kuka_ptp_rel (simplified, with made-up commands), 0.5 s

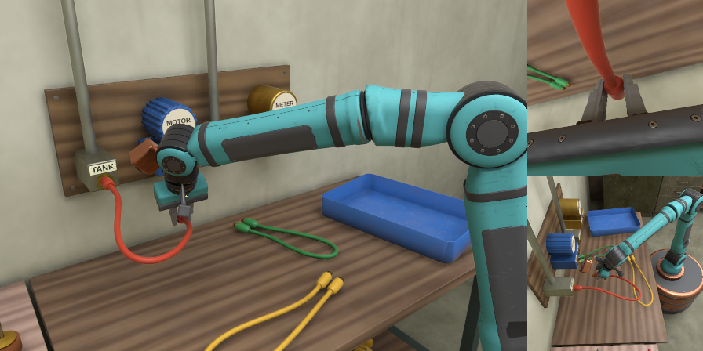R joints -33 10 94 -25 61 56, 738 341 921, 42 -17 -89, 25 97 -7, 23. Camera -101 778 1392, 72 -59 -37, -64 -77 -1

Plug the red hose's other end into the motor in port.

PTP_REL {A1 1.50, A2 -2.89, A3 -0.71, A4 -5.74, A5 -6.75, A6 -7.49}
GRIP(0.2)
